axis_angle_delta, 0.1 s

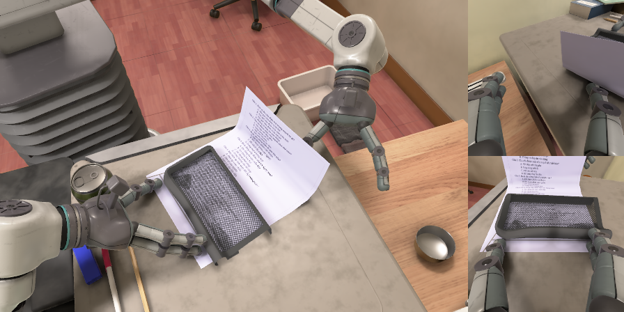R 554 86 48, 0 82 -58, 100 5 7, 126, tips 0 -75 146, 12 74 147, -12 74 147. L 644 355 52, 60 -60 -53, -74 -66 -8, 126, tips 0 75 145, 12 -74 147, -12 -74 147. Camera 875 51 571, -55 27 -79, 51 86 -7

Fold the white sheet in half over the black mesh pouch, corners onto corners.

right position: -0.1 0.4 1.5; rotation: -0.73 -0.55 0.41 5.0; thumb: 0.0 0.2 0.1; index: 0.0 0.1 0.0; middle: 0.0 0.0 -0.1
left position: 0.0 0.0 0.0; thumb: 0.0 0.1 0.0; middle: 0.0 0.1 0.1
